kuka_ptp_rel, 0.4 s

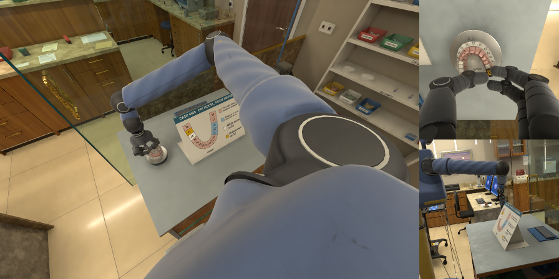R joints 83 36 -106 105 -71 -17 83, 724 -174 959, 11 -3 -99, 26 96 0, 0, tips 0 -13 159, 15 12 160, -15 7 159. Torso joints 917. Base. Head -45 52. Camera 111 -60 1725, 43 -43 -79, -71 -71 0

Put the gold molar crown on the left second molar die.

PTP_REL {A1 -0.48, A2 0.05, A3 -0.03, A4 -0.24, A5 0.52, A6 -0.42, A7 -0.10}
